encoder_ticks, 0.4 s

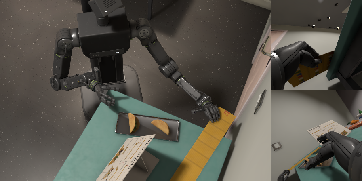R joints 10 20 -33 143 -5 -40 96, 428 5 110, 39 92 -5, 85 -34 39, 81, tips 13 -10 103, 18 89 104, 3 90 105, -11 90 102, -24 88 86. L joints 20 25 22 62 -19 51 35, 609 484 1, 99 5 9, 8 16 -98, 0, tips 14 -34 103, 18 -43 106, 3 -41 104, -11 -38 102, -23 -40 92. Torso joints 522. Base. Camera 1266 -45 1592, -49 9 -87, 18 98 0
2163,2275,1674,3680,1989,1589,3135,81,13,-10,103,18,89,104,3,90,105,-11,90,102,-24,88,86,2280,2337,2297,2755,1832,2627,2441,0,14,-34,103,18,-43,106,3,-41,104,-11,-38,102,-23,-40,92,522,0,0,2048

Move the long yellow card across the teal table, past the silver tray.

2163,2275,1674,3680,1989,1589,3135,81,13,-10,103,18,89,104,3,90,105,-11,90,102,-24,88,86,2204,2361,2335,2815,1854,2628,2474,0,15,-53,95,16,-29,100,4,-38,102,-10,-36,101,-23,-40,92,522,0,0,2048
